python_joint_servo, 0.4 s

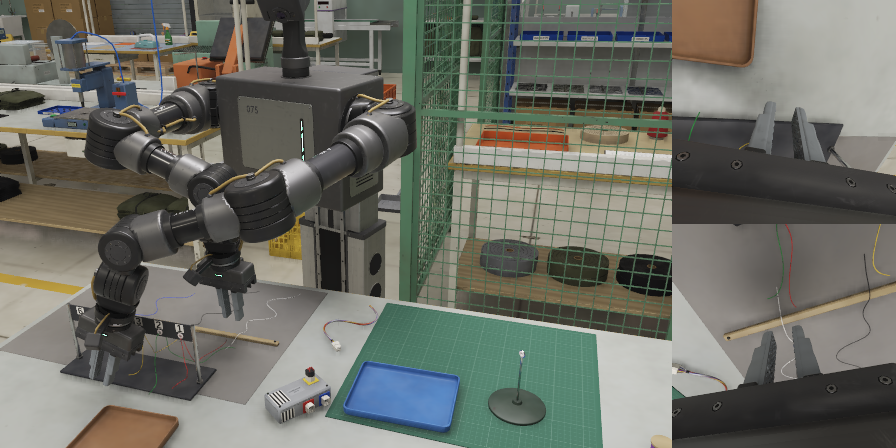R joints 93 -11 -109 101 -69 4 11, 364 51 871, -8 -2 -100, 19 -98 0, 20. L joints 83 0 -102 60 -57 -2 -12, 631 -29 846, 18 -27 -95, 27 -91 31, 20. Torso joints 741. Base. Camera 1154 894 1537, -75 -54 -38, -58 82 -3
right.servo_j([1.623, -0.192, -1.903, 1.770, -1.213, 0.070, 0.192])
right.gripper.move(0.020)
left.servo_j([1.448, 0.001, -1.789, 1.053, -0.991, -0.031, -0.209])
left.gripper.move(0.020)
torso.move(0.741)
base.move(0.000, 0.000, 0.000)

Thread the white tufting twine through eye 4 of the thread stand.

right.servo_j([1.617, -0.207, -1.940, 1.759, -1.181, 0.042, 0.167])
right.gripper.move(0.010)
left.servo_j([1.483, 0.015, -1.768, 1.095, -1.025, -0.028, -0.182])
left.gripper.move(0.044)
torso.move(0.739)
